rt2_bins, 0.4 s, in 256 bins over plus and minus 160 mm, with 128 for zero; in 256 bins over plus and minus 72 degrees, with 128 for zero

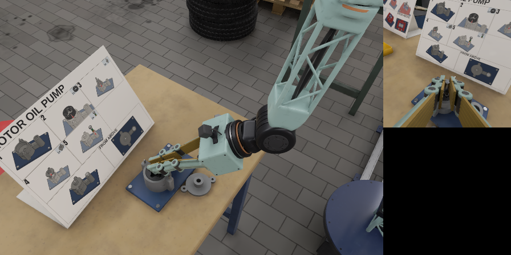R 633 -697 96, 41 -71 -57, -86 -50 0, 10. Camera 978 -331 862, -51 -37 -77, -60 80 0

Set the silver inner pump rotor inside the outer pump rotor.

0 128 128 125 128 128 128 255
